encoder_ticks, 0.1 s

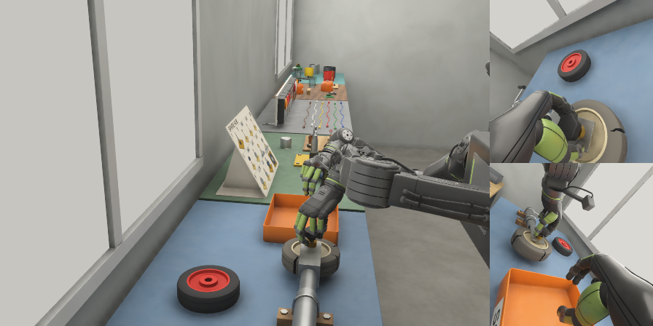R joints 23 47 5 99 97 -81 -45, 474 -291 129, 22 37 -91, 45 78 43, 44, tips 15 17 124, 24 76 125, 6 76 125, -10 41 66, -22 39 60. L joints 98 -2 -99 87 70 -106 131, 470 -42 104, 0 0 -100, -71 -70 0, 37, tips 15 -20 124, 24 -71 125, 7 -72 125, -10 -40 66, -22 -39 60. Torso joints 397. Base. Camera 451 1068 652, 17 -94 -30, -98 -18 1
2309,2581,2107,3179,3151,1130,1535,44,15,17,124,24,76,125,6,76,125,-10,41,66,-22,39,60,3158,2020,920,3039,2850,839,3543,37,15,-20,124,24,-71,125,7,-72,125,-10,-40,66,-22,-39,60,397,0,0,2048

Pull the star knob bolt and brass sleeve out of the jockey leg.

2308,2581,2108,3177,3152,1130,1533,44,15,18,124,24,76,125,6,76,125,-10,41,66,-21,39,60,3140,2019,918,3036,2833,841,3545,20,15,-29,124,24,-64,125,7,-64,125,-10,-40,66,-21,-39,60,397,0,0,2048
